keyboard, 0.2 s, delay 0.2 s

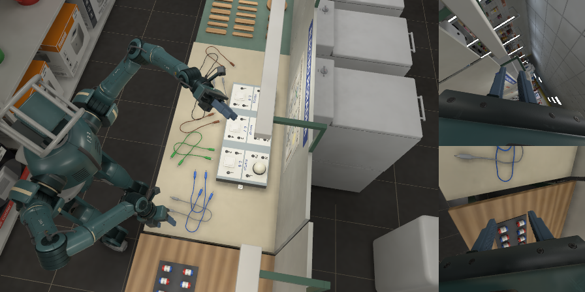R -173 1345 357, 41 91 -12, 91 -41 -1, 59. L 59 860 562, 61 -13 -78, -58 -75 -33, 23. Base. Camera 1572, 3 88 47, 100 -3 0

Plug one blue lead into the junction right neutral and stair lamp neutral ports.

R> d5 f13 w28 i6 e4 l3 L> d12 f100 s4 i23 e4
